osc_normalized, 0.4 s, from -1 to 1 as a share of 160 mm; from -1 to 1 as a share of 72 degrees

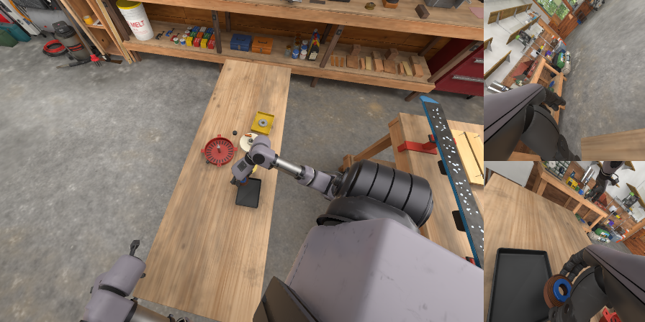R 326 -257 72, 0 0 -100, 31 95 0, 51, tips 14 13 124, 23 79 126, 5 79 125, -12 43 56, -28 40 51. L 451 295 159, -10 21 -97, -69 -72 -9, 96, tips 15 12 123, 26 -105 124, 5 -106 125, -16 -106 122, -40 -102 103. Base. Camera 193 -50 831, 23 -34 -91, -83 -55 0

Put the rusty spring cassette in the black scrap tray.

[-0.286, 0.112, -0.077, -0.002, -0.003, 0.026, 0.25, 0.000, 0.000, 0.000, 0.000, 0.000, 0.000, 0.000, 0.000, 0.000, 0.000, 0.000, 0.000, 0.000, 0.000, 0.000, 0.000, 0.000, 0.000, 0.000, 0.000, 0.000, -1.00, 0.000, 0.000, 0.000, 0.000, 0.000, 0.000, 0.000, 0.000, 0.000, 0.000, 0.000, 0.000, 0.000, 0.000, 0.000, 0.000, 0.000, 0.000]
